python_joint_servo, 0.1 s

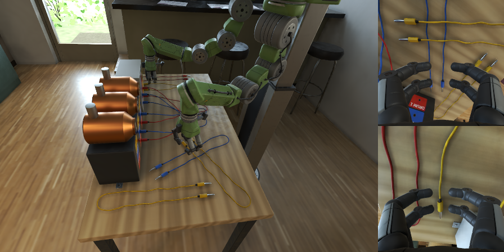R joints 9 15 29 60 134 129 22, 576 -276 25, 3 1 -100, -21 98 0, 27, tips 18 -22 131, 18 21 131, -18 22 131, -18 -22 131. L joints 31 -21 75 58 119 149 28, 419 400 98, 0 0 -100, -49 87 0, 34, tips 18 25 131, 18 -25 131, -18 -25 130, -18 25 131. Torso joints 705. Base. Camera 515 921 672, -14 -74 -66, -99 13 6
right.servo_j([0.164, 0.269, 0.512, 1.045, 2.344, 2.255, 0.388])
right.gripper.move(0.027)
right.move_thumb(0.018, -0.022, 0.131)
right.move_index(0.018, 0.021, 0.131)
right.move_middle(-0.018, 0.022, 0.131)
right.move_ring(-0.018, -0.022, 0.131)
left.servo_j([0.541, -0.359, 1.310, 1.019, 2.084, 2.593, 0.482])
left.gripper.move(0.034)
left.move_thumb(0.018, 0.025, 0.131)
left.move_index(0.018, -0.025, 0.131)
left.move_middle(-0.018, -0.025, 0.130)
left.move_ring(-0.018, 0.025, 0.131)
torso.move(0.705)
base.move(0.000, 0.000, 0.000)

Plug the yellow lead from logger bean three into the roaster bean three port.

right.servo_j([0.164, 0.300, 0.465, 1.019, 2.389, 2.183, 0.433])
right.gripper.move(0.021)
right.move_thumb(0.018, -0.019, 0.131)
right.move_index(0.018, 0.016, 0.131)
right.move_middle(-0.018, 0.017, 0.131)
right.move_ring(-0.018, -0.017, 0.131)
left.servo_j([0.541, -0.358, 1.311, 1.018, 2.084, 2.592, 0.481])
left.gripper.move(0.033)
left.move_thumb(0.018, 0.024, 0.131)
left.move_index(0.018, -0.026, 0.131)
left.move_ring(-0.018, 0.024, 0.131)
torso.move(0.706)
